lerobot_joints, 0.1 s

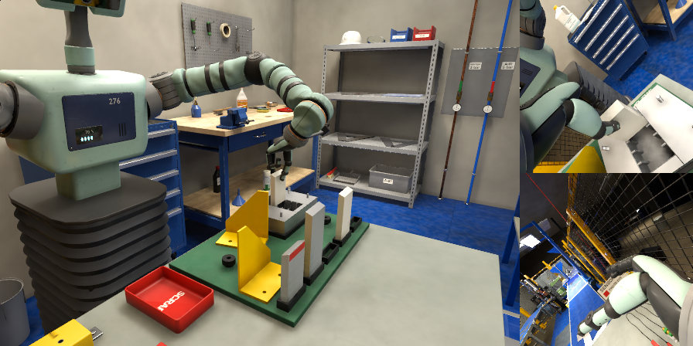R joints 30 113 30 143 -141 85 -36, 387 -234 523, 82 57 -8, 57 -82 -2, 81, tips 13 -10 103, 18 89 104, 3 90 105. L joints 104 52 -109 74 -88 123 -12, 473 244 134, -1 0 -100, 100 -1 -1, 2, tips 13 -29 104, 13 -50 106, 5 -37 53. Torso joints 257. Base. Camera 880 -461 401, -53 80 -30, 83 55 0
{"right_j1.pos": 29.5, "right_j2.pos": 113.5, "right_j3.pos": 30.5, "right_j4.pos": 143.0, "right_j5.pos": -140.8, "right_j6.pos": 85.2, "right_j7.pos": -36.4, "right_grip.pos": 100, "right_thumb_x.pos": 12.6, "right_thumb_y.pos": -10.3, "right_thumb_z.pos": 103.3, "right_index_x.pos": 17.8, "right_index_y.pos": 89.0, "right_index_z.pos": 104.3, "right_middle_x.pos": 3.4, "right_middle_y.pos": 89.6, "right_middle_z.pos": 105.3, "left_j1.pos": 103.6, "left_j2.pos": 52.1, "left_j3.pos": -109.2, "left_j4.pos": 73.7, "left_j5.pos": -87.9, "left_j6.pos": 123.0, "left_j7.pos": -11.5, "left_grip.pos": 3, "left_thumb_x.pos": 13.0, "left_thumb_y.pos": -28.6, "left_thumb_z.pos": 104.2, "left_index_x.pos": 13.1, "left_index_y.pos": -49.7, "left_index_z.pos": 105.6, "left_middle_x.pos": 5.2, "left_middle_y.pos": -37.0, "left_middle_z.pos": 53.3, "t1.pos": 257.2, "forward.pos": 0.0, "left.pos": 0.0, "turn_left.pos": 0.0}

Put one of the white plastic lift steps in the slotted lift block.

{"right_j1.pos": 29.5, "right_j2.pos": 113.4, "right_j3.pos": 30.5, "right_j4.pos": 143.0, "right_j5.pos": -140.8, "right_j6.pos": 85.2, "right_j7.pos": -36.4, "right_grip.pos": 100, "right_thumb_x.pos": 12.6, "right_thumb_y.pos": -10.3, "right_thumb_z.pos": 103.3, "right_index_x.pos": 17.8, "right_index_y.pos": 89.0, "right_index_z.pos": 104.3, "right_middle_x.pos": 3.4, "right_middle_y.pos": 89.6, "right_middle_z.pos": 105.3, "left_j1.pos": 103.1, "left_j2.pos": 52.0, "left_j3.pos": -109.0, "left_j4.pos": 73.7, "left_j5.pos": -87.8, "left_j6.pos": 122.4, "left_j7.pos": -11.1, "left_grip.pos": 0, "left_thumb_x.pos": 14.6, "left_thumb_y.pos": -42.0, "left_thumb_z.pos": 99.4, "left_index_x.pos": 15.0, "left_index_y.pos": -36.2, "left_index_z.pos": 100.7, "left_middle_x.pos": 5.2, "left_middle_y.pos": -37.0, "left_middle_z.pos": 53.9, "t1.pos": 257.2, "forward.pos": 0.0, "left.pos": 0.0, "turn_left.pos": 0.0}
